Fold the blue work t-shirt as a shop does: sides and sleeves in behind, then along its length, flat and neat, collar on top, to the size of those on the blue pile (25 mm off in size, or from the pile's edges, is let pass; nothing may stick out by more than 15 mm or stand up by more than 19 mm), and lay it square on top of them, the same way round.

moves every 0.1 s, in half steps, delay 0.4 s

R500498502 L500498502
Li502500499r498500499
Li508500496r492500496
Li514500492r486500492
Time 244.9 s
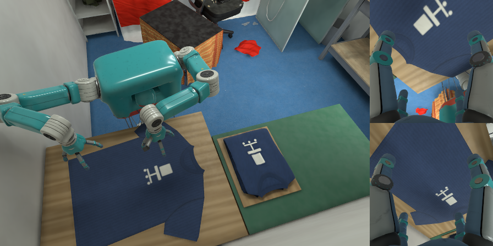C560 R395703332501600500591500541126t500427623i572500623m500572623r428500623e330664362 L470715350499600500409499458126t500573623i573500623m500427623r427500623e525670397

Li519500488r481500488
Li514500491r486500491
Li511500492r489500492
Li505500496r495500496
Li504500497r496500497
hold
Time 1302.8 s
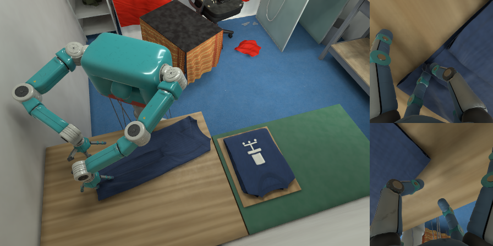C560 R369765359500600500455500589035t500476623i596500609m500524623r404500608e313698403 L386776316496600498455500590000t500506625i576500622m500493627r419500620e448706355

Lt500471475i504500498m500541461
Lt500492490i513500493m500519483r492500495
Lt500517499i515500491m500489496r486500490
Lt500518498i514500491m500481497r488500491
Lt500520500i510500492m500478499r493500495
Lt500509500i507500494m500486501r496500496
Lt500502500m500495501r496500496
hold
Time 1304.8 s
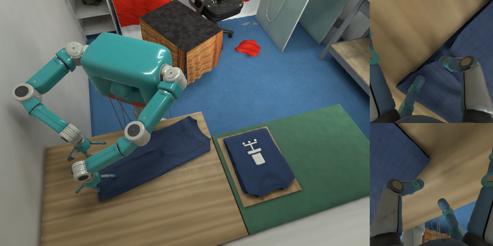C560 R369765359500600500455500589035t500476623i596500609m500524623r404500608e313698403 L386775316496600498455500590036t500525623i596500608m500475623r404500608e448706355

R502498500 L508478489496500501500
R502500498 L513480478496500501500
R505502491 L520486469496500503500
R508502487 L523488464496500503500
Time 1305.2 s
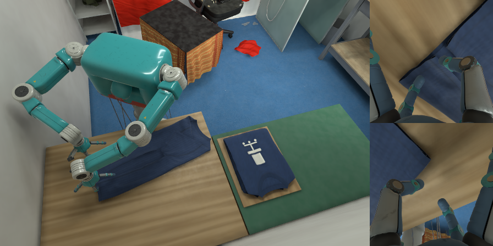C560 R369765359500600500455500589035t500476623i596500609m500524623r404500608e313698403 L386771317495600498456500590036t500525623i596500608m500475623r404500608e450703353

R508504485 L521492464496500501500
R508504485 L517494467496500501500
R508504483 L516500471494500501500
R508504483 L518504471
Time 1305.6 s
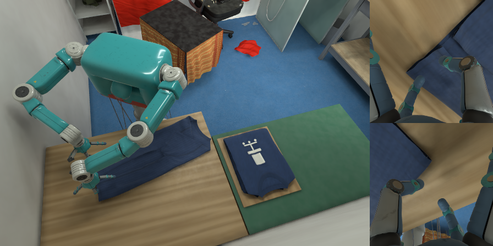C560 R370766358500600500455500589035t500476623i596500609m500524623r404500608e314698402 L388767312494600495456502590036t500525623i596500608m500475623r404500608e453701352

R508504483500502500500 L516506473496500499500
R508504485 L511506480
R506502489 L508504487496500501500
R505500493498500500500 L505502491
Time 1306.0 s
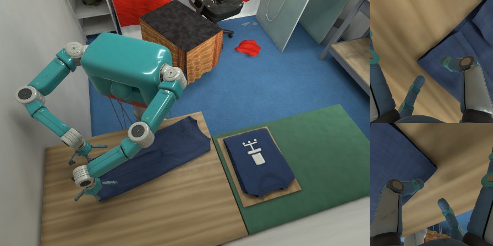C560 R372768353500600500455500589035t500476623i596500609m500524623r404500608e318700400 L393767303493599491456505589036t500525623i596500608m500475623r404500608e454702351

hold
hold
hold
hold
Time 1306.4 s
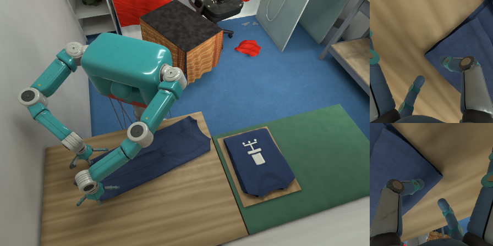C560 R373769350500600501455499589035t500476623i596500609m500524623r404500608e321700398 L395769299493599489455507589036t500525623i596500608m500475623r404500608e453702352

R501498504 L503496504
R503498508 L503496508 B503500500
R506498513 L506498515 B507500500
R507498517 L507500519 B509500500
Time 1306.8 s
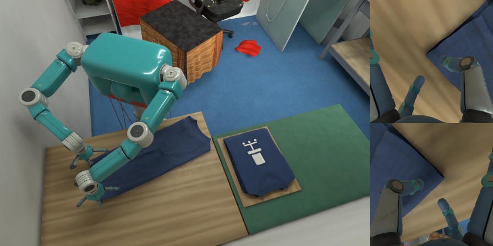C560 R373769350500600500455500589035t500476623i596500609m500524623r404500608e321701398 L396769299493599489455507589036t500525623i596500608m500475623r404500608e452703352

R508498523 L509500521 B511500500
R508496525 L510496525 B512500500
R507498521 L509496523502500500500 B511500500
R504498516 L507498517 B508500500
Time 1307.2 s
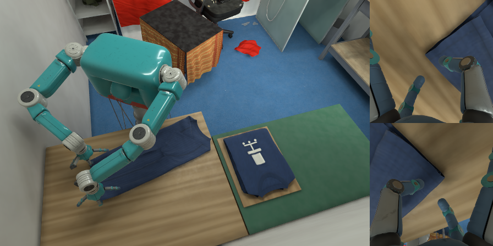C560 R373769350500600500455500589035t500476623i596500609m500524623r404500608e320701397 L396769299493599489455507589036t500525623i596500608m500475623r404500608e455702349

R504496512 L504496512 B505500500
hold
hold
hold
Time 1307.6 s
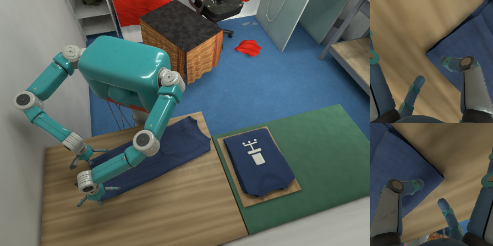C560 R373769350500600500455500589035t500476623i596500609m500524623r404500608e317700393 L396769298493599489455507589036t500525623i596500608m500475623r404500608e460701342

hold
R500500500 L498498502502500500500
R498504498 L496500503504500497500
R498510498 L492506503506500497500
R497516496 L489508506508500497500
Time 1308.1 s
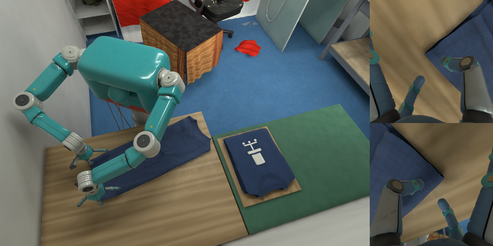C560 R373769350500600500455500590035t500476623i596500609m500524623r404500608e316700392 L396769299494599489455507589036t500525623i596500608m500475623r404500608e461701340

R497518496 L490512503507500495500
R498516498 L494514503507500495500
R500516500 L496518503506500497500
R502516502 L500520502504500497500
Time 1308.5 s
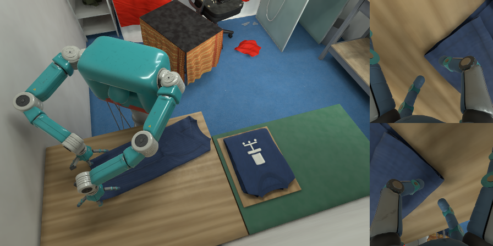C560 R373771349500600500455500589035t500476623i596500609m500524623r404500608e316701392 L395770299495600492455505589036t500525623i596500608m500475623r404500608e457702341

R500512502 L500516502
R500508502 L500510502
L500504502
L502500500
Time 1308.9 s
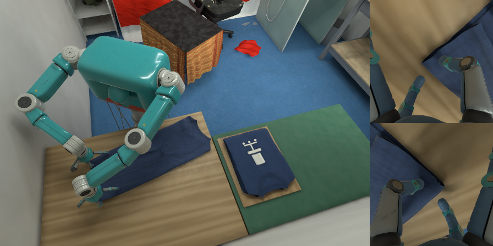C560 R372775348500600500455500590035t500476623i596500609m500524623r404500608e317704392 L393774300498600498455501590036t500525623i596500608m500475623r404500608e449705346

hold
hold
hold
hold
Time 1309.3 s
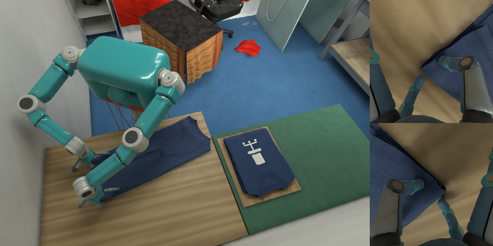C560 R372777349500600500455500590035t500476623i596500609m500524623r404500608e317705393 L393777300499600499455500590036t500525623i596500608m500475623r404500608e446707348

L500498502
R498500500 L501500504
R498502500 L501500504
R500502502 L500500502500498500500
R500502502 L500502502
R500502502 L500502502
R500504502 L500502502
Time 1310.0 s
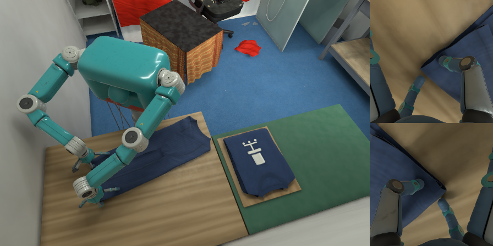C560 R372778348500600500455500590035t500476623i596500609m500524623r404500608e317705393 L393778300499600499456500590036t500525623i596500608m500475623r404500608e446707348

L500502502
Rt500499501
R500502502502498500500
Rt500498501 Lt500501501
